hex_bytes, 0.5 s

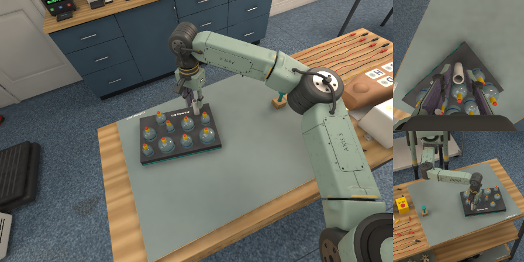R -64 520 492, 1 100 0, 86 0 -51, 32. Base. Camera 624, -9 82 57, 99 11 0

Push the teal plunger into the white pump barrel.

80880876A800800800ACE800800800
